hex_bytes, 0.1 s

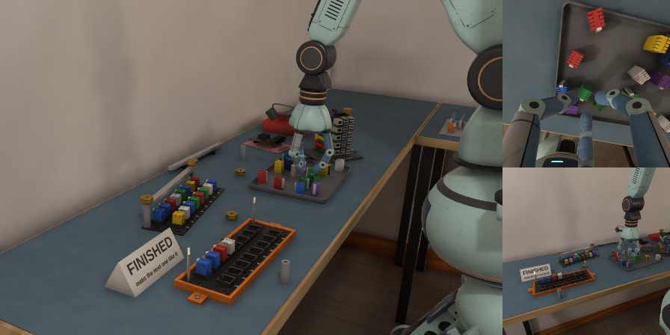R 146 401 1150, -1 100 0, 67 0 74, 28, tips 0 -22 147, 19 11 147, -19 11 147. Base. Camera 465, 2 34 94, 100 -5 0

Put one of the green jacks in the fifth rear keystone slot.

8037FD82D800800800CDB800800800800800800800800800800800800
